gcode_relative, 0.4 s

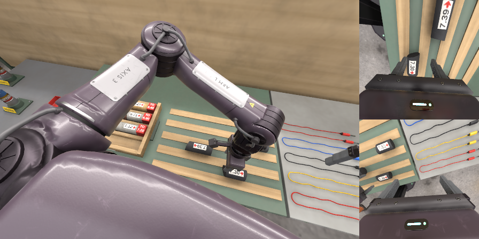R 408 -370 257, 0 0 -100, -1 -100 0, 110. L 349 -72 97, 0 0 -100, 98 21 0, 63. Base. Head 26 57. Camera 118 27 655, 49 24 -84, 43 -90 0

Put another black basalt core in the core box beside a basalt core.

T1 G91 G1 X-0.2 Y-0.3 Z0.0
T2 G91 G1 X-7.2 Y-50.4 Z-10.7
